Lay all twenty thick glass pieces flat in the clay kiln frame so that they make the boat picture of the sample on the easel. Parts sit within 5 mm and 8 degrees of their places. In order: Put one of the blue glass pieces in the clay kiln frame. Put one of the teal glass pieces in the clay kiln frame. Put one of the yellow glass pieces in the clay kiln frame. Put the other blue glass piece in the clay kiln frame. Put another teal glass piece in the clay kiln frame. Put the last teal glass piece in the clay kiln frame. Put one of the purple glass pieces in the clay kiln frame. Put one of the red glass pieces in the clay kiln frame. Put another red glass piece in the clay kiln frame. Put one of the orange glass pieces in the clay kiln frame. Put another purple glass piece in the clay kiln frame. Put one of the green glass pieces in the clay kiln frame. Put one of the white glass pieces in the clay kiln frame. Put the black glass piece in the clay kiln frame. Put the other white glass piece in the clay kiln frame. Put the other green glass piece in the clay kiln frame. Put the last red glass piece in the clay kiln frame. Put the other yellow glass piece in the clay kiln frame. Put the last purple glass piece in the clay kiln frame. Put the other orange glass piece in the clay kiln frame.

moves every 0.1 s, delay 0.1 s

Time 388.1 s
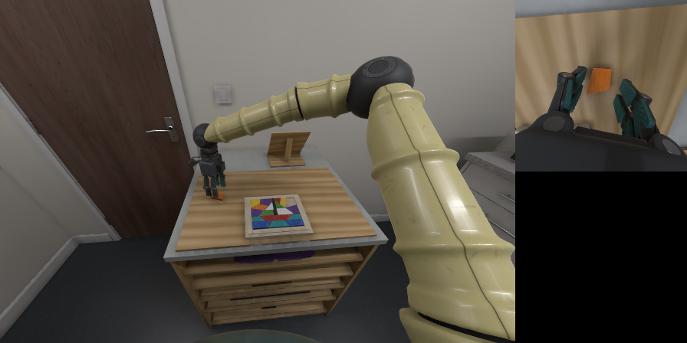C535 R455619388500600500527500596058e559516348

R501513500
R501508499
R500503500
R499501500
R499500500500500500496
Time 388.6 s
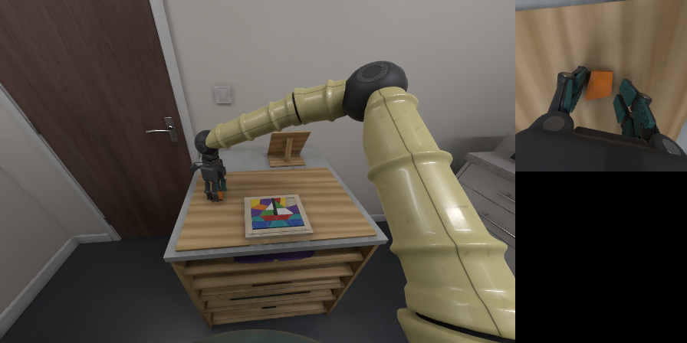C535 R455623388500600500528500596058e558518349

hold
hold
hold
R500500500500500500482
hold
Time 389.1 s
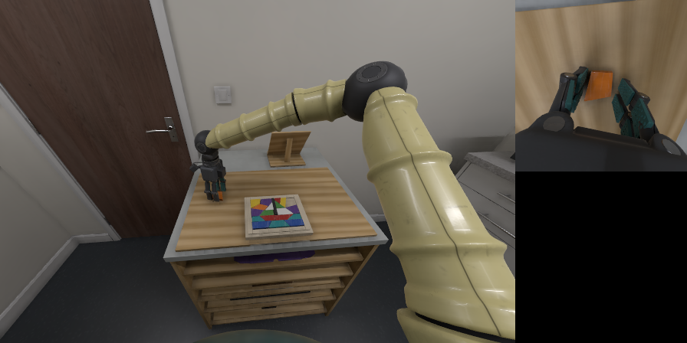C535 R455623388500600500528500596051e558518349

hold
hold
hold
R500500499500500500490
hold
R500500500
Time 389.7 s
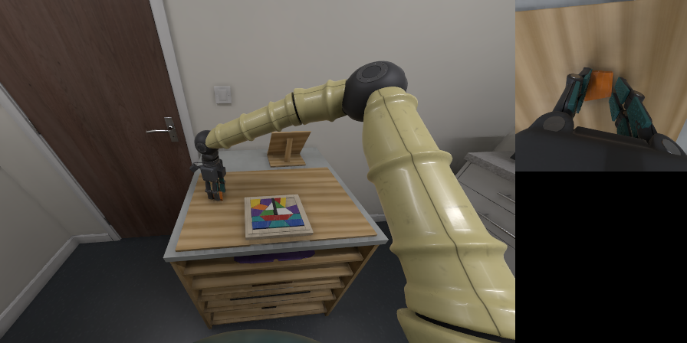C535 R455623388500600500528500596042e558518349

hold
R500499500e502503501
R500494500
R501487500
R505475498500504500500
R513468497500510500500e514480488
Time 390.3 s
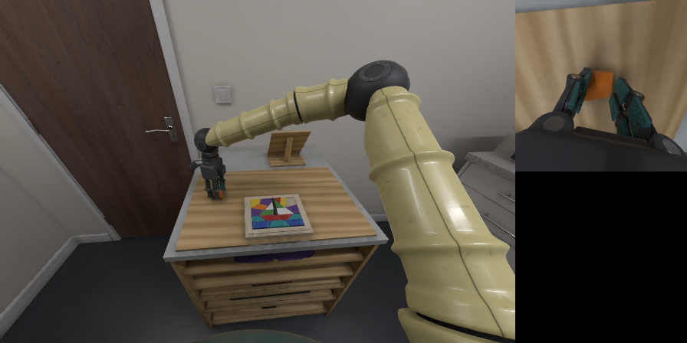C535 R455620388500600500528500596042e559517348

R532475494500519500500e528478485
R550489492500528500500e539477481
R558497490500532500500e542477478
R558499489499533500500e540478476
R558500489499534499500e538479474
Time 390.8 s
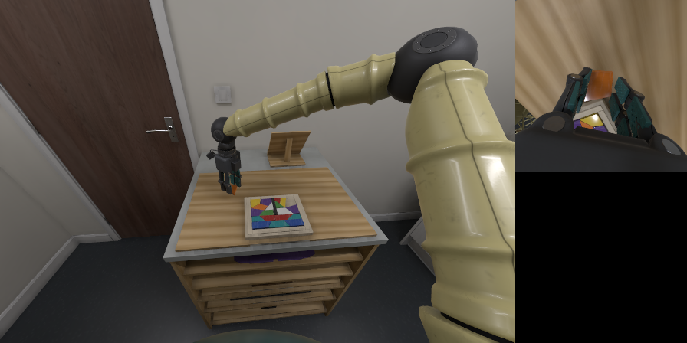C535 R478610384499600501568500573042e580502336

R559500489499534499500e537480473
R559500489500534500500e536481471
R559500489500534500500e534482469
R559500489499534499500e532484469
R557500490499532499500e530486469
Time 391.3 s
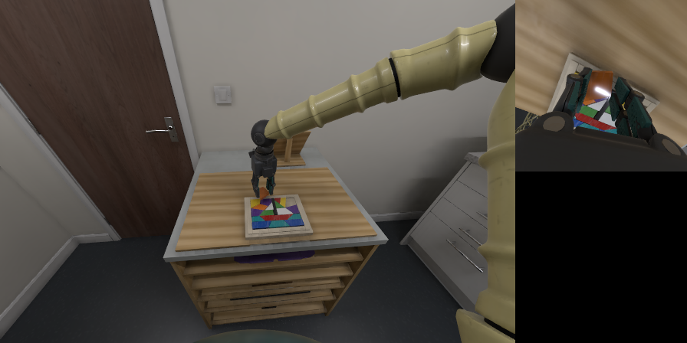C535 R507610379499600501597501523042e597494323

R551502491500525499500e527490473
R542503492500517499500e522494479
R526506495499509499500
R511509498
R503507501500500499500
